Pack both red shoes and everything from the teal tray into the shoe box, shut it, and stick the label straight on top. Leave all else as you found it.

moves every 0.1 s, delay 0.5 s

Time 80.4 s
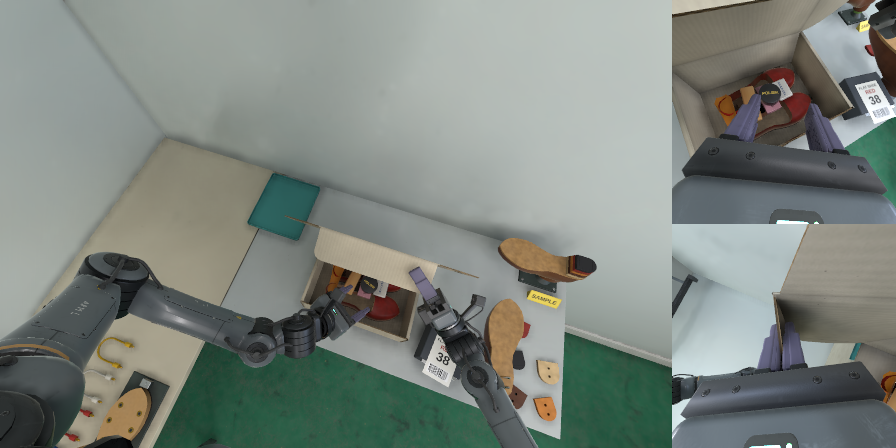C566 R547668296447465578519584550006e589641177 L516700284562564544558500419061e404628279 E520566

R506488509470500511515
R507488508472500510500
R508490504476500508508
R511490495481500507500
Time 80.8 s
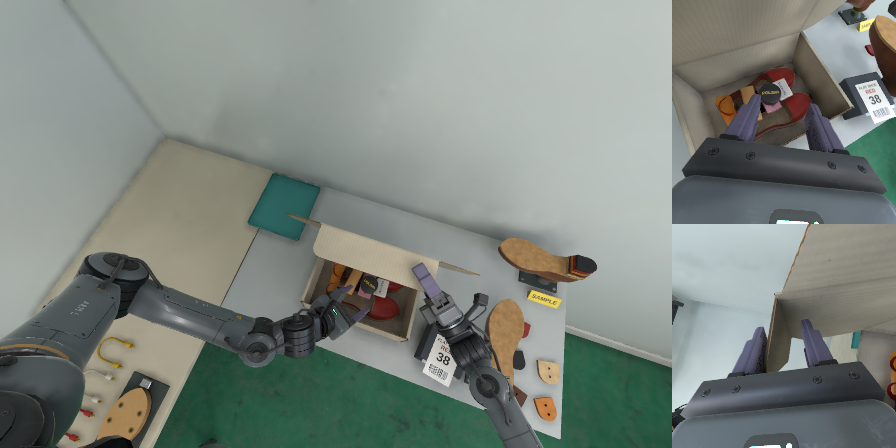C566 R548665298451484585509597524046e593637169 L516700284562564544558500419061e404628279 E520566

R514489487486500505505e516484491
R514490483490500504500
R513491484494499502500
R510494489499496496500
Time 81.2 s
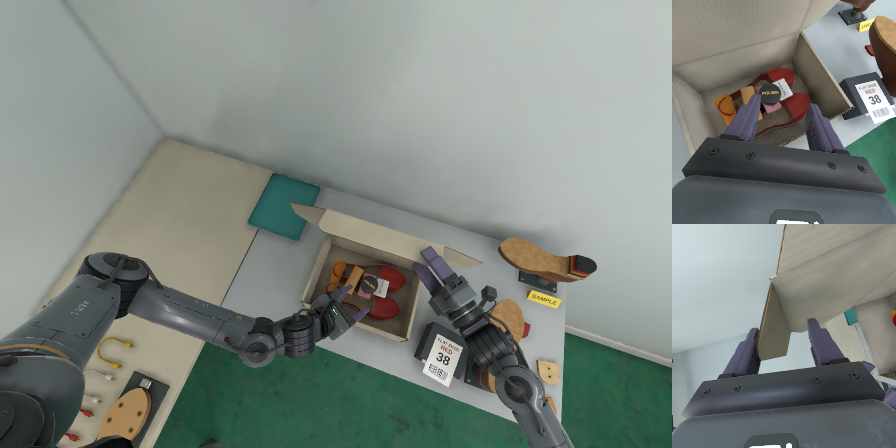C566 R550660301451513586493598481068e601632169 L516700284562564544558500419061e404628279 E520566

R507497494504493489500
R506498496509489483500
R506499494512485478500 L499499501
R506500494512484476500 L495494507500501500500
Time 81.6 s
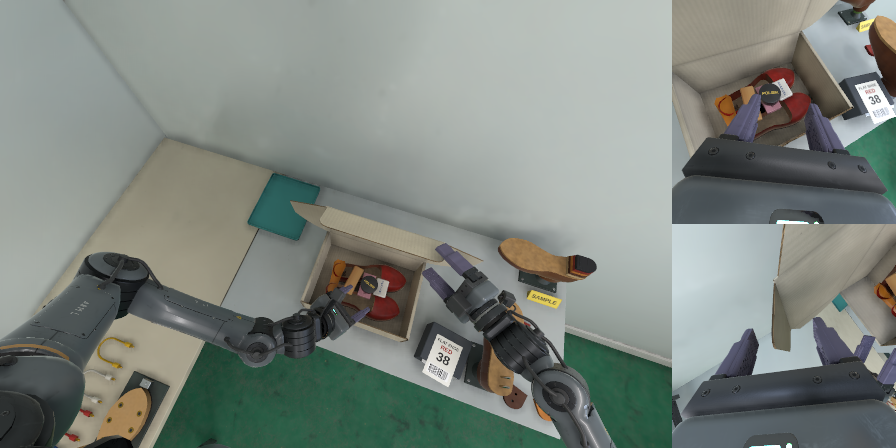C566 R556655296450526582486591462074e608624165 L516700284562564544558500419061e404628279 E520566

R505500496512484476500 L489487515500503501503
R503501497512483476500 L481480525500505502500
R502502497512483476503 L476474532499507502504
R502503499512483476500 L475472534499508502500
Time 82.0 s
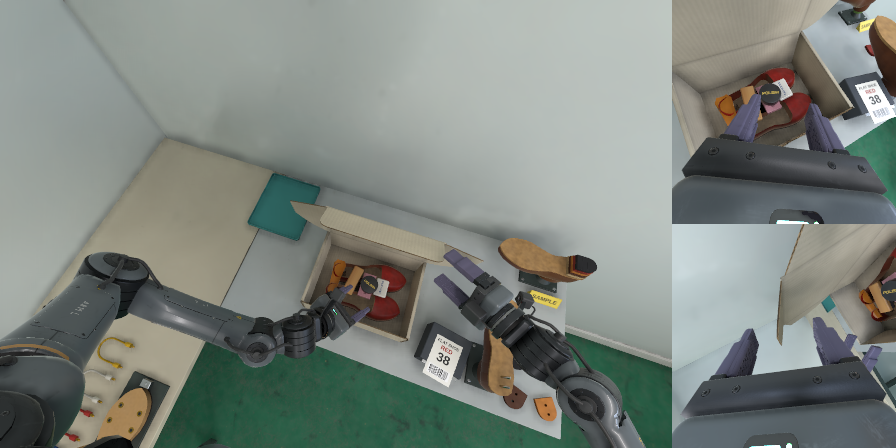C566 R560654292445530577509595469074e614617166 L516700284562564544558500419061e404628279 E520566

R503504500512483476500 L474472533500508502506
R506505500512483477500 L474472532500509502500
R508506501512483477500 L473473532500510503505
R512507503512483476500 L471474532500512503500
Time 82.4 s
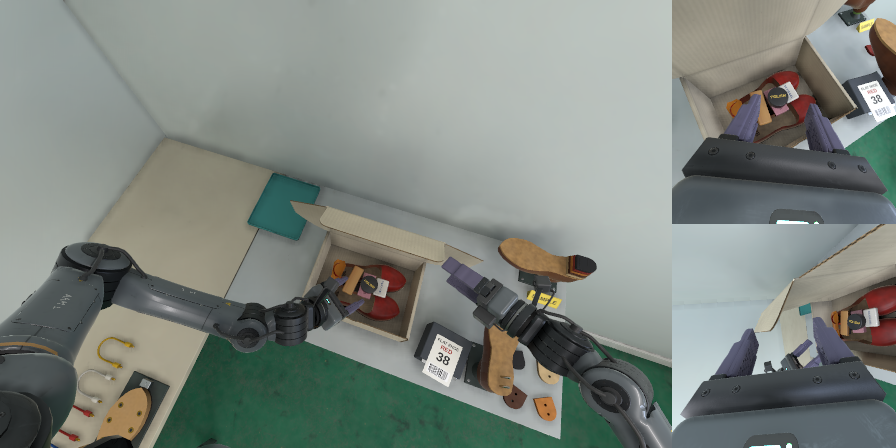C566 R562654290439539569549587494074e619611170 L510693292564566541553501415061e393616284 E520566

R516507503512482476500 L470476531501515503505
R521508503511481477500 L470479532501517502500
R525509505511481477500 L470482534500517502500
R529511507511481478500 L471485537500517501500
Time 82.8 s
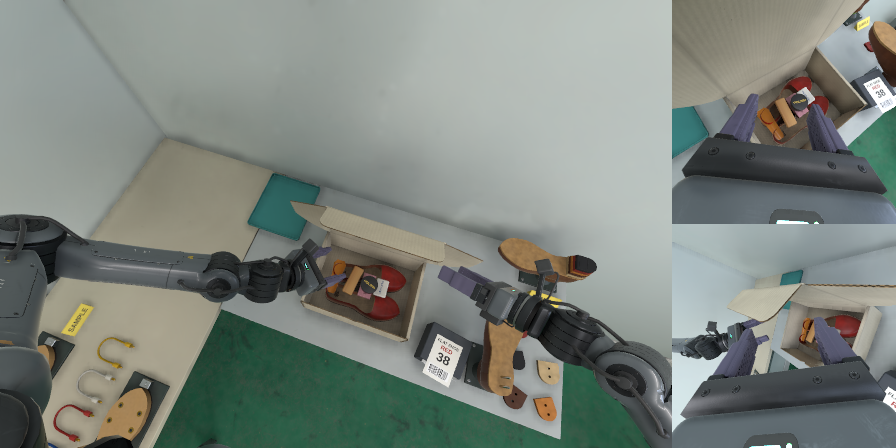C566 R564656290438550561575562525077e622607176 L498680307566568532542503409072e381599287 E520566

R529513508510482479500 L475488536500515500500
R519514508507487485500 L486495527500511500500
R508513507504492491500 L497503515500506500500
R502508504 L501504505500503500500
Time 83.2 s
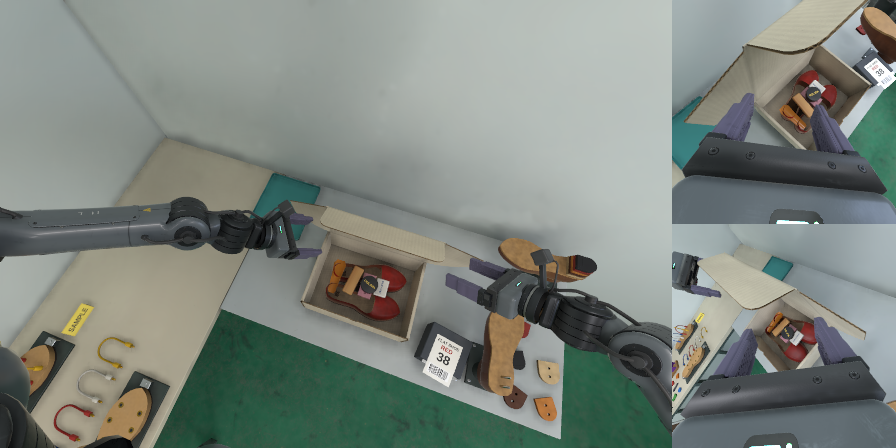C566 R572660292443562554579525555077e625604182 L485670322569570517520505402077e373586285 E520566

L500502501e503497504
R500500500
R500500500500500500500
hold
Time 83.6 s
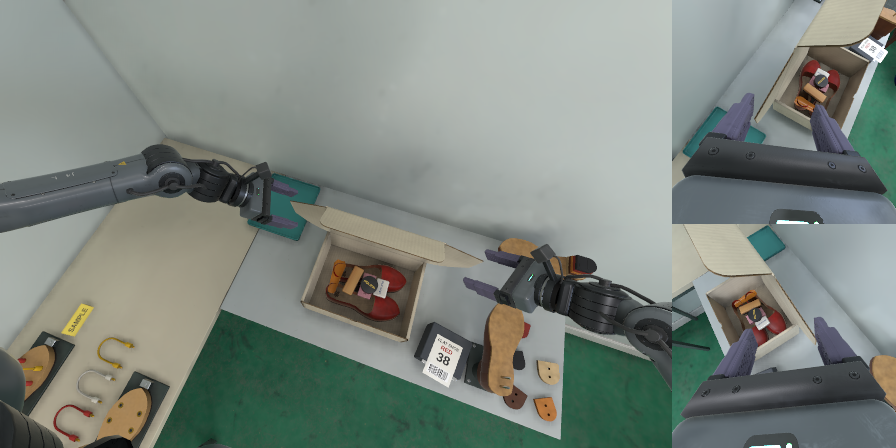C566 R582665295448570550567497574077e625603188 L477666335571570504500505400077e376584288 E520566

hold
R500500501502499499500 L500501499501499500500
R500502502504499498500 L500502498503498499500
R497508505505499498500 L504507497505498498500
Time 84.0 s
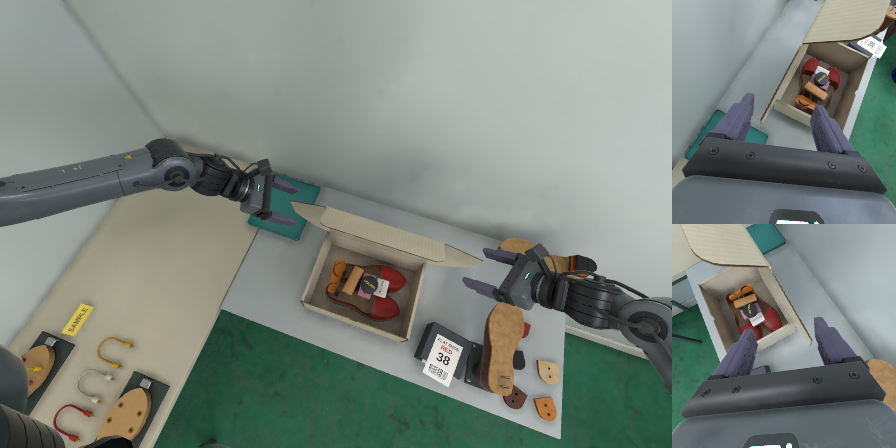C566 R582667296449570549566495575077e625604188 L477667336571570502498505400077e376583289 E520566

R492513508505499499500 L509513497505499498500
R487518512503499499500 L516518499504500499500
R485520513502500499460 L520520500503500499460
R487517512502500499460 L518518501502499500460
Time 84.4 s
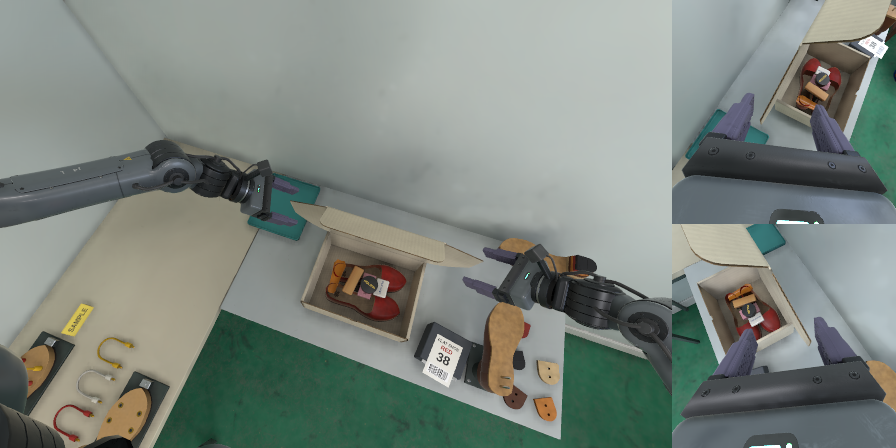C566 R582667296450570551565492576077e624604188 L477668336571570505500507400077e376583288 E520566

R490514508501500500460 L513513501501499500460
R495507505500500500460 L507507501
R499502501500500500460
R499500500500500500460 L500500499500500500460
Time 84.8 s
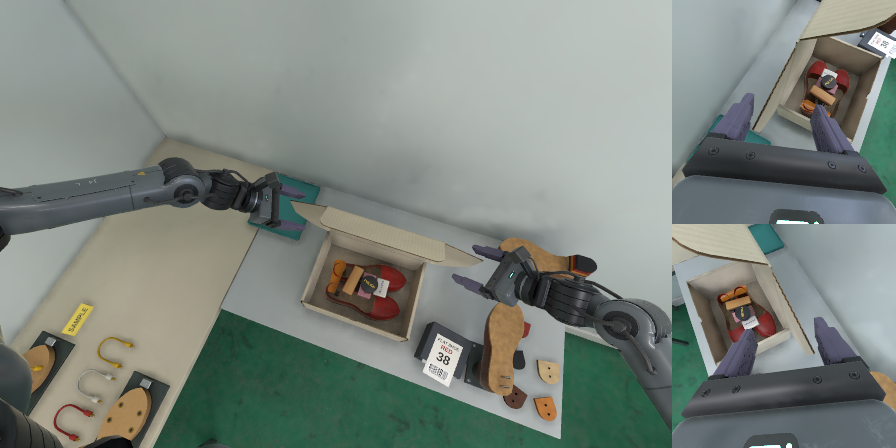C566 R577674301450568554564487576077e621610191 L483675335573568510501514401077e379588290 E520566

R499500500500500500462 L499500499500500500460
L500500499500500500463
hold
L500500501500500500500
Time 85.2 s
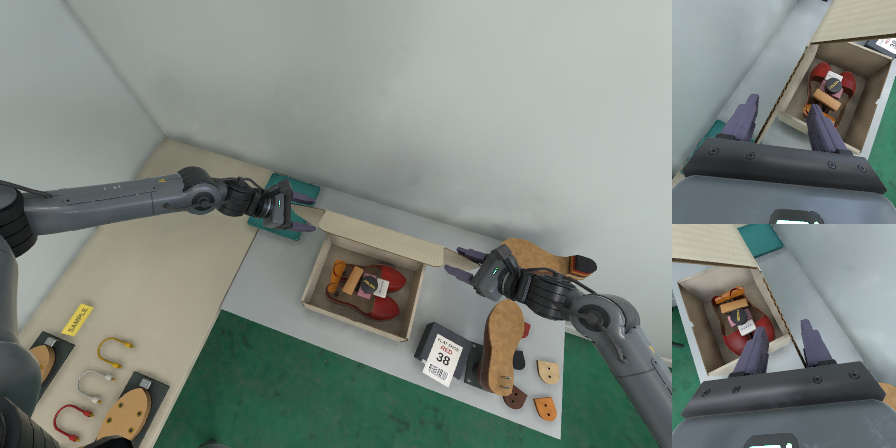C566 R575678304450567554564486576037e619612194 L487679335573567511502514401051e382591292 E520566

hold
hold
hold
R501500499500505500500 L498500500500496499500
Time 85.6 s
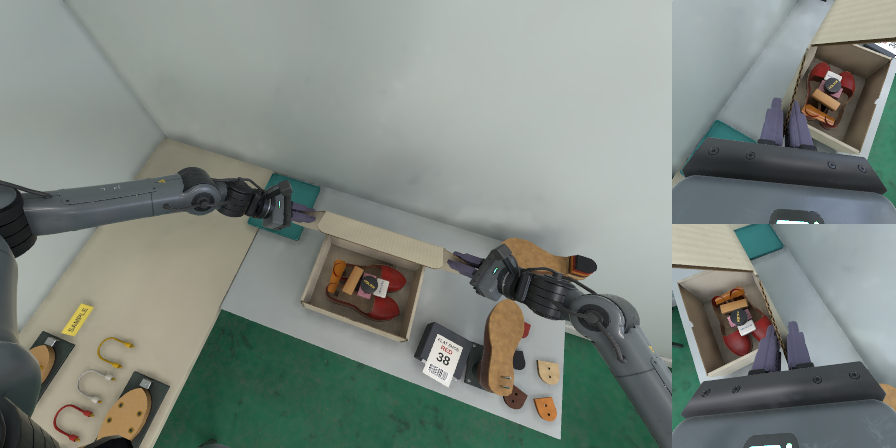C566 R574678303450567554563486576007e619612194 L487678335573568511501514401007e382591292 E520566

R501500498500509501500 L498500498500492499500
R499500496501513502500 L499501496500487498500
R498501495501518502500 L500501495499482497500
R495501495502523503500 L501502493499477496500
R494502495502526503500 L502502491499474496500
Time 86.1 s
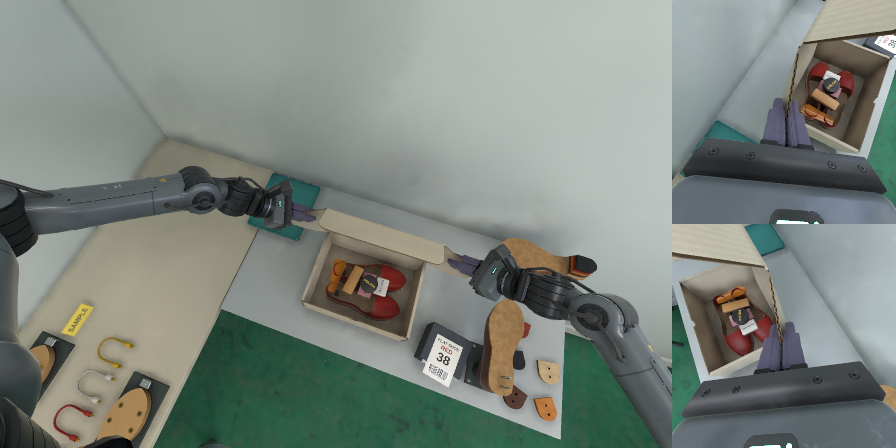C566 R574678304450567554563486576006e619613193 L487678335573568511501514401006e382591291 E520566

R492501495502528504500 L503502490499471495500
R491501496502530505500 L505502491499470495500
R490501497503530505500 L507502491499470495500
R489501498503529504500 L507502492500471494500
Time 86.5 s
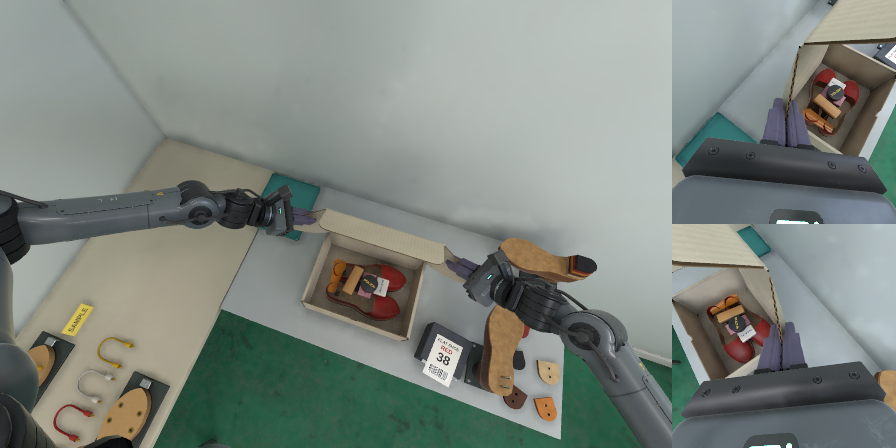C566 R572678302461565565579487560006e618615184 L487679332571565526523513404006e379594287 E520566

R490501499503528504500 L508502493500472494500e527533499
R491501499503526504500 L508501494500475495500
R492501500503522504500 L507501495500479495500
R493501499503518503500 L505502495501482495500
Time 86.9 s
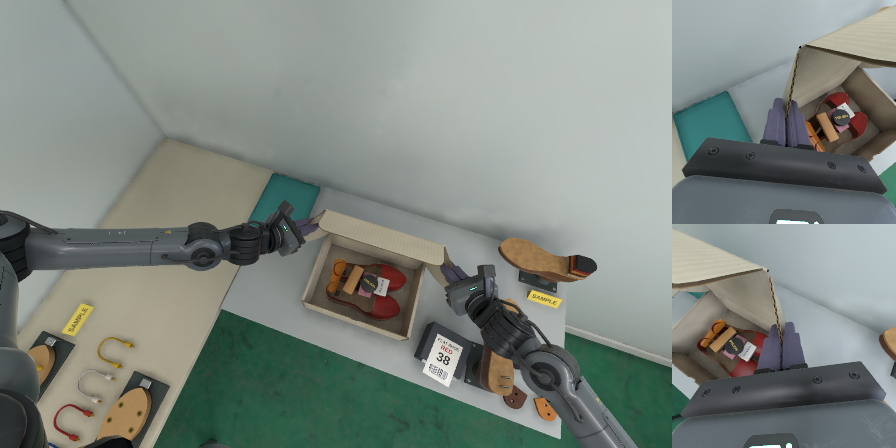C566 R568679300490561579598491520007e610625177 L489679328558561554563509423006e381604284 E520566

R493502497505515502500e467520508 L504503493503485495500
R493504494507512501500 L503505491505488495500
R494506491509509500500 L501507488507491495500e528528483
R494508488510507499500 L500508486509494494500e513533462
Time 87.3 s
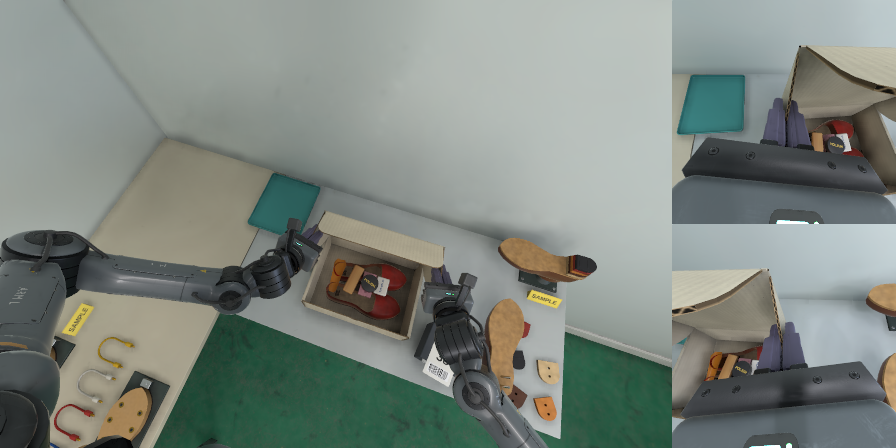C566 R564680299516558580598496482007e597636177 L492680325538558572587503452006e390615283 E520566

R494510486511504497500 L497511485511497495500e502531453
R494512483513501496500 L494513483513499495500e498525456
R494516482514500495500 L493516482515500495500e501521457
R495519481516500495500 L494519482517500494500e506520455
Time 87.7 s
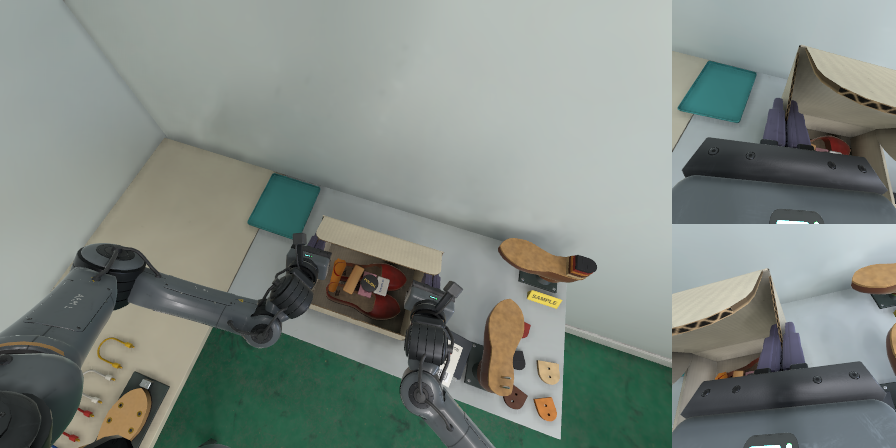C566 R561681297535550579591502458006e580645180 L493682321523550583597497475006e408630279 E520566

R495521482517500494500 L494522482517500494500e513519453
R495522484516500494500e469508498 L494523484517500494500e520517454
R496520487515500495500e461508499 L495521487515500495500e526514457
R497518489513500496500e459506503 L496520489513500496500e532511461
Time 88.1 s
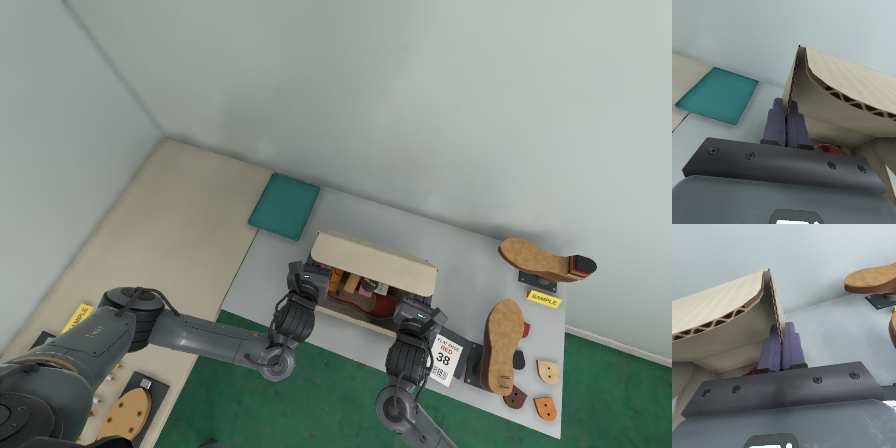C566 R558686291540534585589506455006e576647177 L491686315522534591597494478006e409640264 E520566

R498514492509501497500e465504506 L497515492510500497500e531507471
R499510495505501499531e475502506 L498511495506500498531e525504481
R499505498502500500500 L499507497
L500504499500500499500
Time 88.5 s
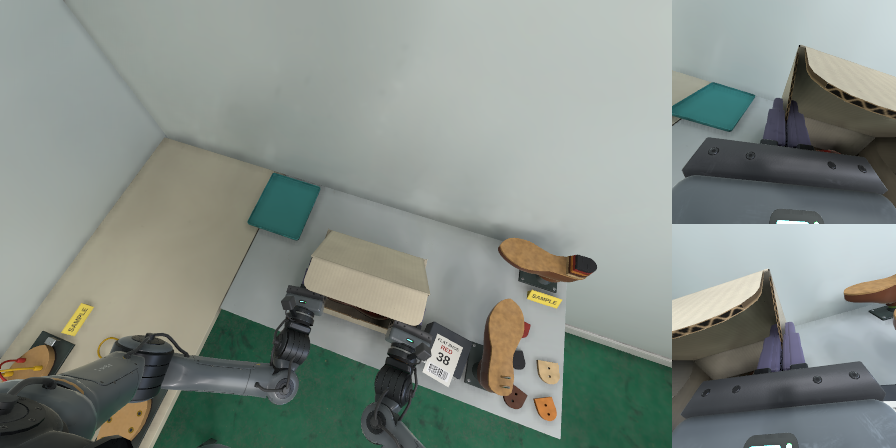C566 R556695283541505591591508458006e566649175 L489695308525506597597491476006e414648244 E520566

hold
R500501500 L502500500
hold
hold
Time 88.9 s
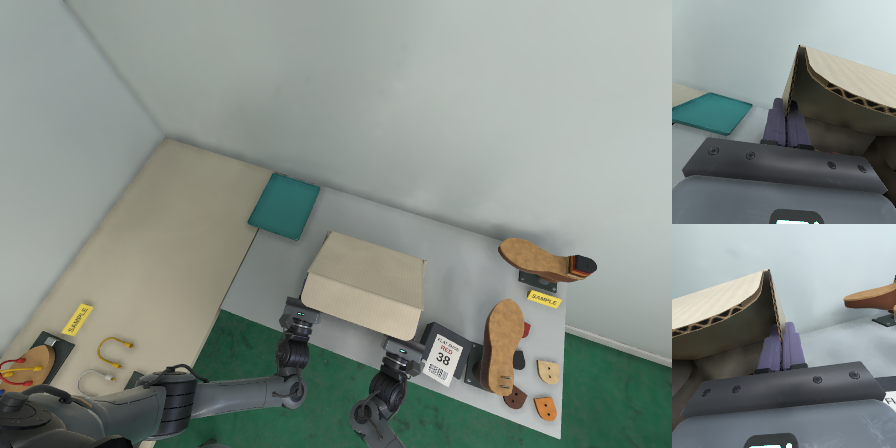C566 R554701280541488590591509460006e551651178 L487701304525489596596491474006e427651231 E520566

hold
hold
hold
hold
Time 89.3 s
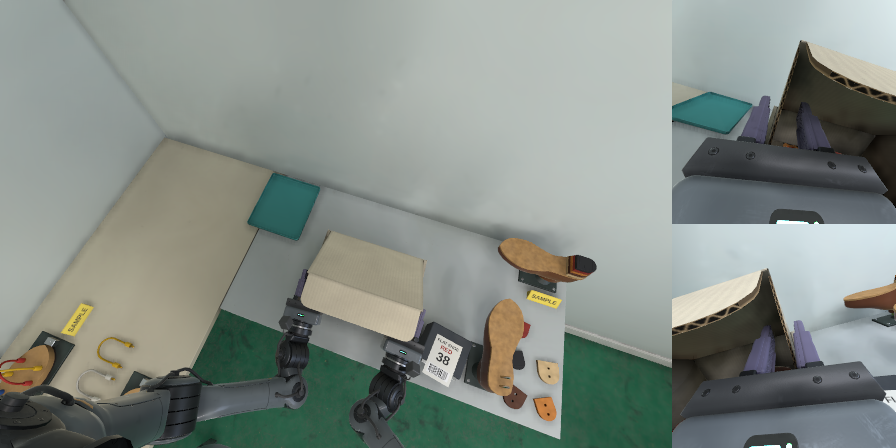C566 R554702279541488591591509460037e550651178 L487702304525488596596490474037e428652230 E520566

hold
R500501500
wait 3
R496501493e494500493 L497501488500500500503
R492502483e489499484 L494503474500500500507e494499476
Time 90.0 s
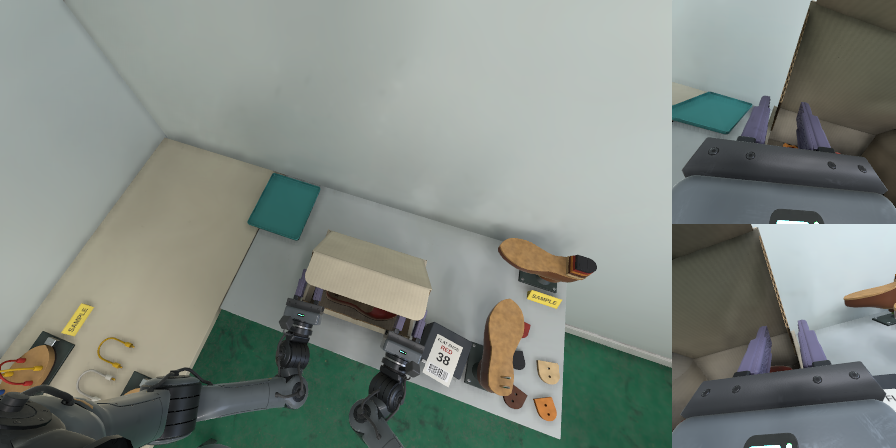C566 R554702279541488591591510460037e550651178 L487702304525489596596490474037e428652230 E520566

R486505468e484497474 L491502457498502498500e483497461
R486506460499499500511e484494467 L492498449495504495512e471492457
R501506463497495502500e511492462 L498488460490508491500e454488474
R519504469495490504518 L507479474485511488500e443485493
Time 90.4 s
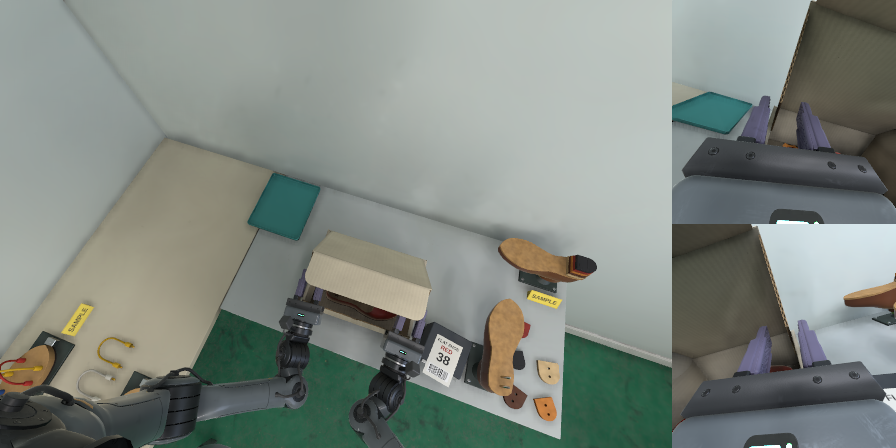C566 R554702279541488590591510460037e550652178 L487702303525488596596490474037e428652230 E520566

R537502483493486504500 L516472485481512485500e445483504
R547500497490483504516 L521468488479511483504
R547496514488482502500 L524465491478510483500
R544492528488483499505 L527464493476508483500
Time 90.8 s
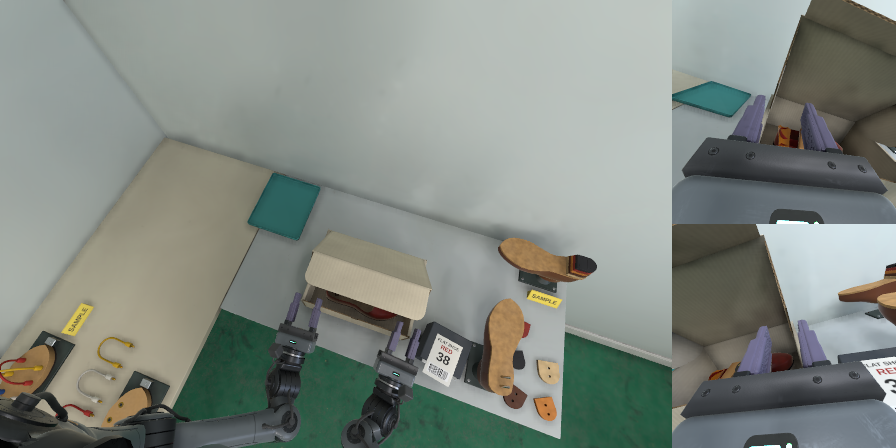C566 R550704263538491592592510463037e547649163 L484701283531495595593480469049e415648214 E520566

R535490539489485498500 L528463494476505483500
R528489545489487497504 L531463494475502483500
R522490549489489495500 L534464496475500484500
R517492553489489495505 L538465499475498485500
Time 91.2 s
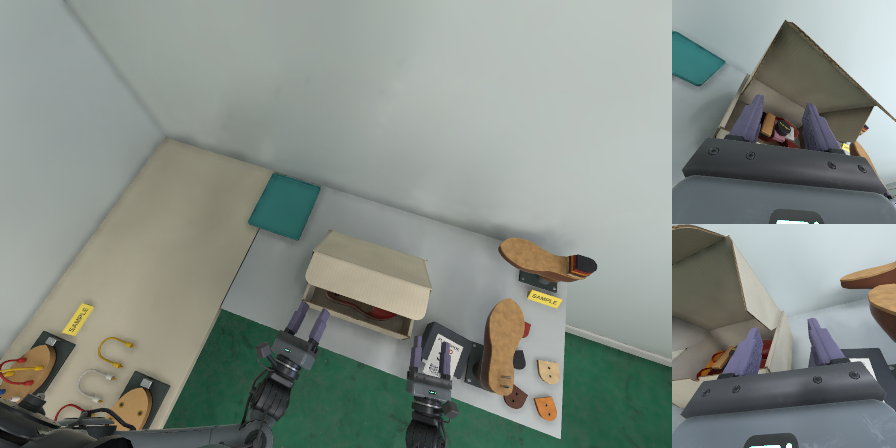C566 R566705260519504598597512481062e571643153 L491689277545513588581453465053e398643216 E520566

R511495555489489495500 L542468504475495487500
R509498555489489495504 L546472508475493488500
R504503554487489495500 L549479513477491490500
R499508555486488495500 L549485518480490493500
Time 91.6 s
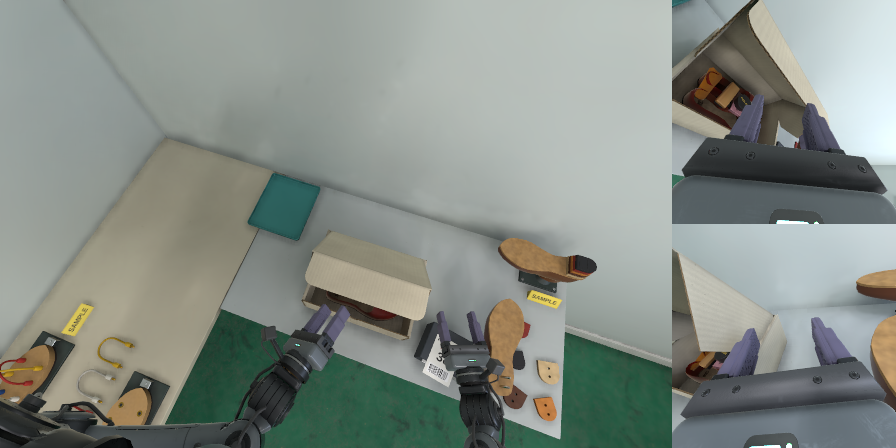C566 R582700280496523597600506503071e601629163 L506671274557534575561422489053e392641218 E520566

R495514554485488494500 L541491516486492495500
R491520551483488494500 L526496512492495497500
R485525544483489495500 L511499506496497499500
R484526538485490495500 L504500502
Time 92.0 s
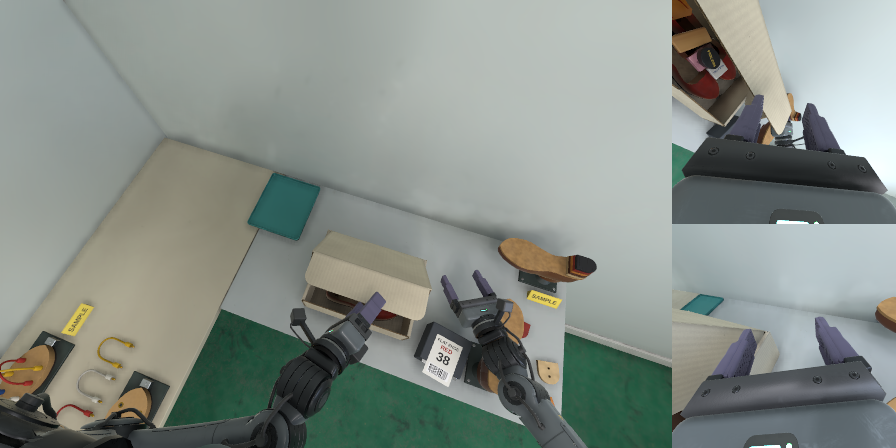C566 R586699305482540590598500519080e608626182 L526659277557550565545415527053e417649214 E520566

R486526528486491495500e468487566
R489521515490494495500e474489546 L499500500
R494514504494497496500
R497509497
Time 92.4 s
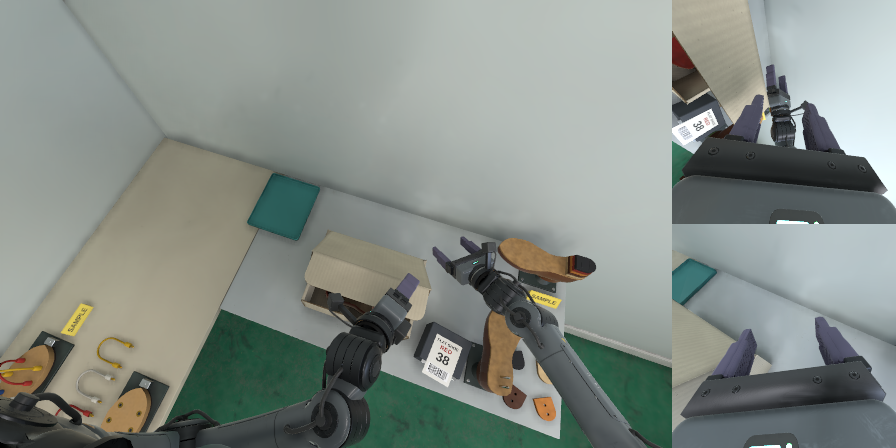C566 R582708328472562573593499537080e603625212 L539656282554557562537418543053e439650213 E520566

R499503499499500500500
hold
hold
R500502497 L499508499
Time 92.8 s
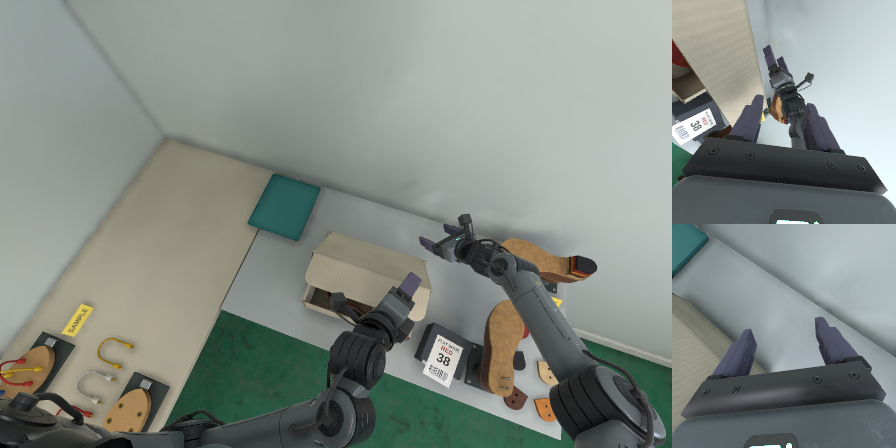C566 R577717336469574560589500546080e592621232 L539656283554557562537418543053e439650213 E520566

R499504495 L499517497
R498506492 L499523496
R497506491 L499524497
R497505491 L498518497500499500500
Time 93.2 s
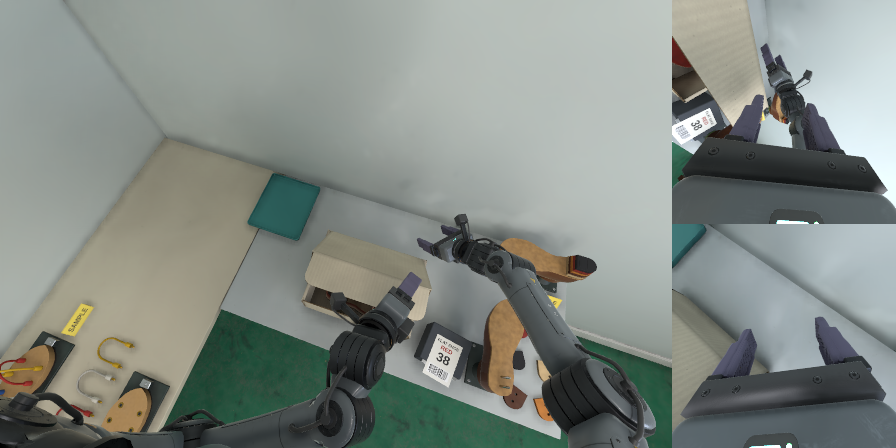C566 R577717336469574559589500546080e591621233 L539656282554557562538418543053e439650213 E520566

R497503491 L498512496
R498501494 L498512493500498500500
R499500497 L497515491500497500500
R500500498 L496517489500497500500
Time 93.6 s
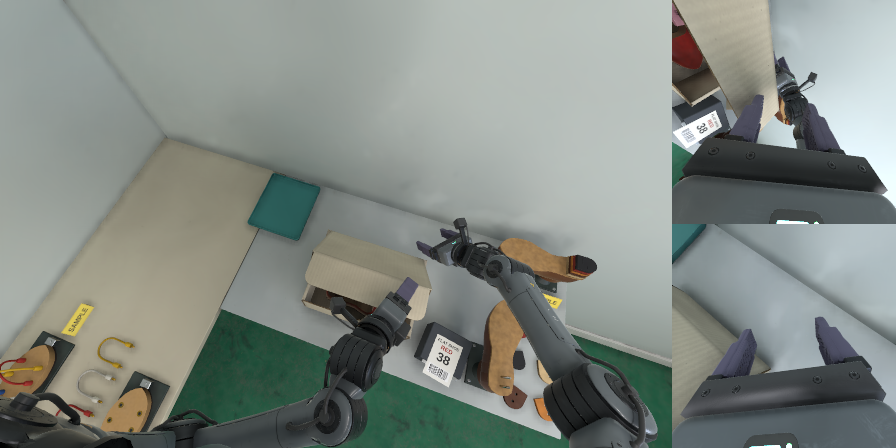C566 R576719333469574559589500546080e593623230 L539665281554557562537418543053e434650213 E520566

L496520489500496500500
L496523489500495500500
L496524489500496500500
L497523490499496500500
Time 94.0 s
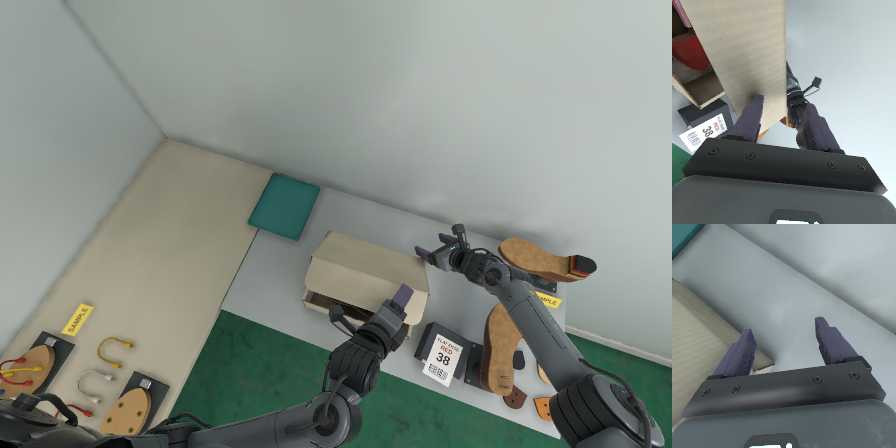C566 R575720330469574559589500546080e594624228 L538670279552557563536418544053e432650212 E520566

L497521493499496500500
R500500500 L499517496
L500513499500499500500
L501511501
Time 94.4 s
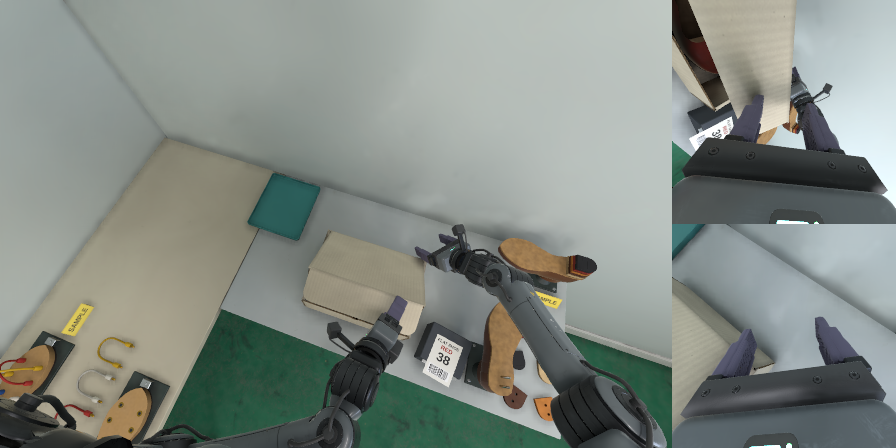C566 R575720330469574559589500546080e594624227 L536681273548557567533418546053e431649207 E520566

L501510502
L502508504
L502508506
L502507507
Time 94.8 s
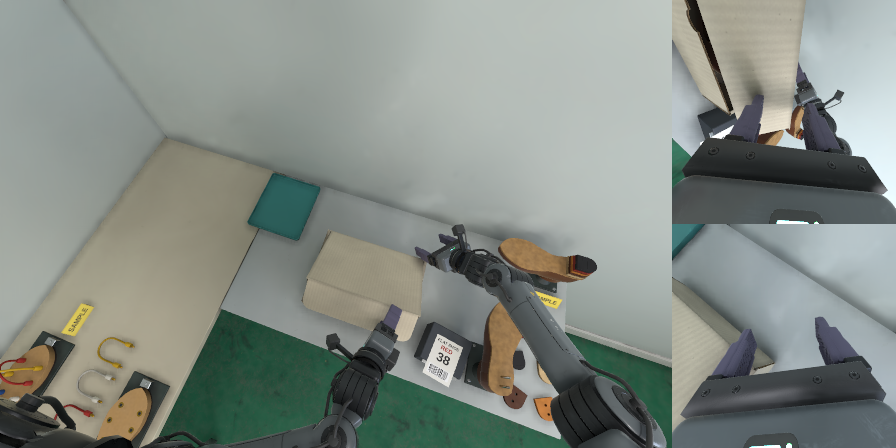C566 R575720330469574559589500546080e594624227 L535688271545558568532418548053e431649206 E520566

L502508507
L502510506
L502512505
L502512505
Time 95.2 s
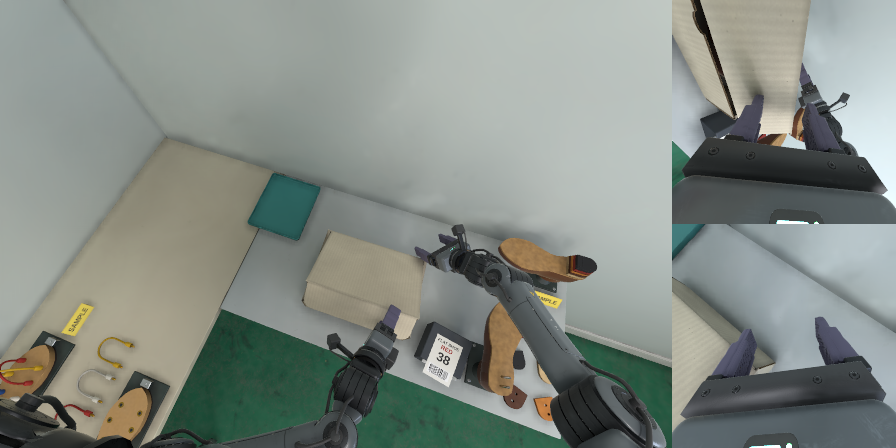C566 R575720329469574559589500546080e594624227 L535692272545558568532418548053e432649207 E520566

L501510506
L501508505
L501507505
L501505505
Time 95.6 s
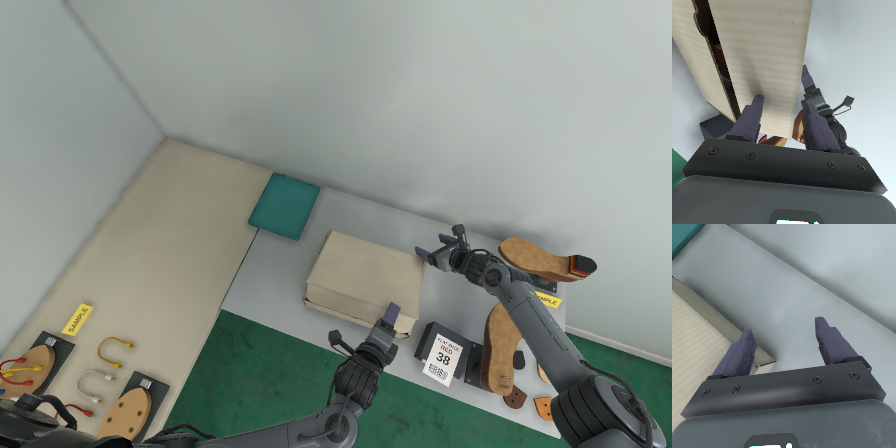C566 R575720330469574559589500546080e594624227 L536697274545558568532419549054e432649208 E520566

L501504505
hold
hold
hold
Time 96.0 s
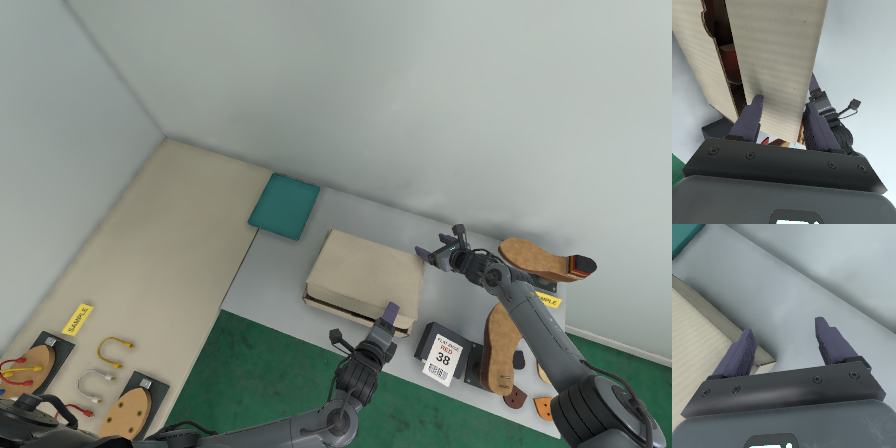C566 R575720330469574560589500546080e594624227 L536700275545558568531419549054e433650210 E520566

L500505502
L500509502
L500513503
L500515504
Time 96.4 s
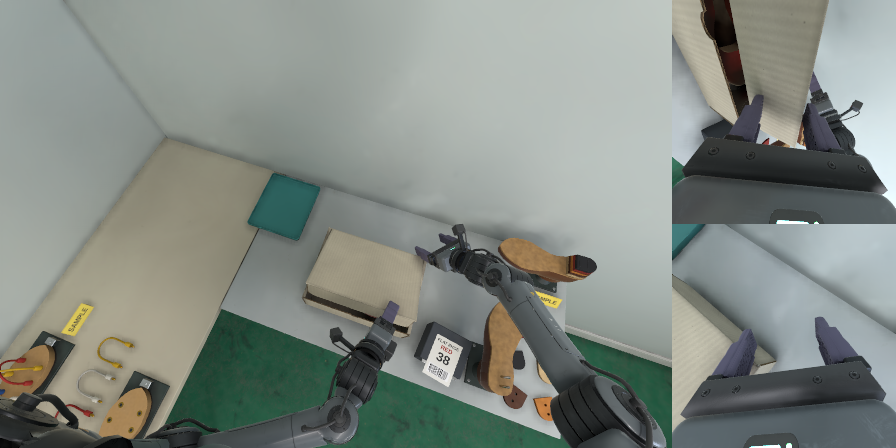C566 R575720330469574560589500546079e594624227 L536701276545558568531418549054e433650210 E520566

L500515503
L500514503
L500512503
L500509503500501501505
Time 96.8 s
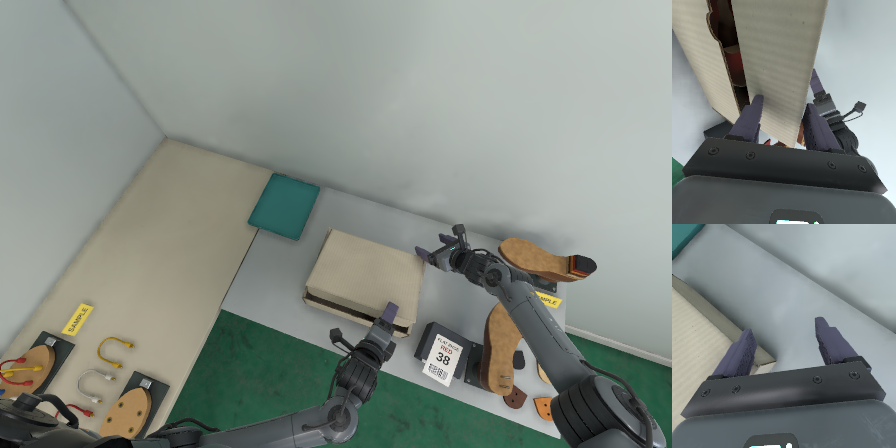C566 R575720330469574560589500546079e594624227 L536705275545558568531418549054e434650210 E520566

L498505502495501504500
L496503500490500507516
L492503497484499512500
L490503493480500514511
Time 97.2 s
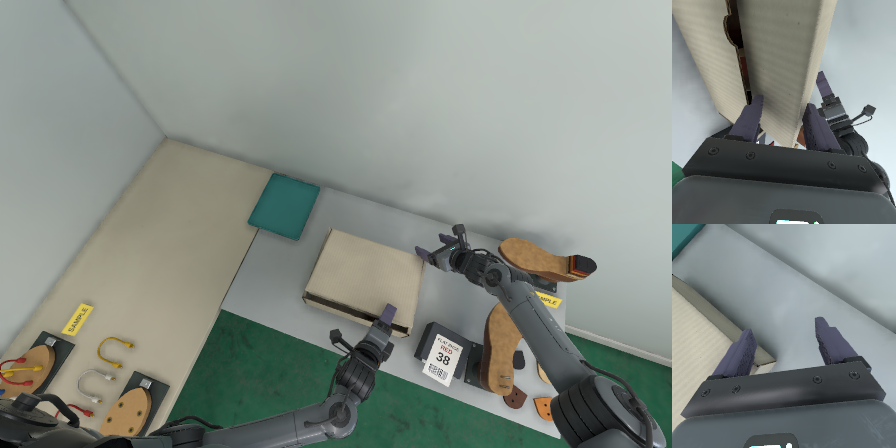C566 R575720330469574560589500546079e594624227 L536711275545558568531418549054e435650211 E520566

L491504491481501513500
L493503493485500510500
L496505495492500505500
L498508497
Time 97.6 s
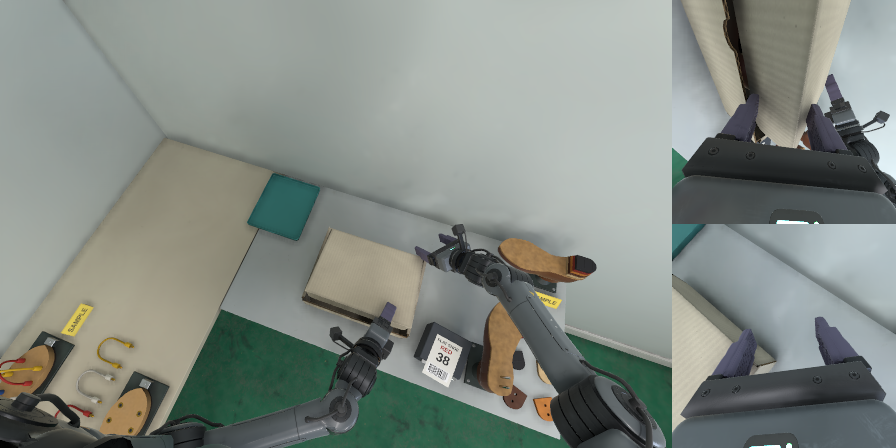C566 R575720330469574559589500546080e594624227 L535712275539571559539429559069e436650211 E520566

L498514497
L498521496499500501500
L498528496
L497535495
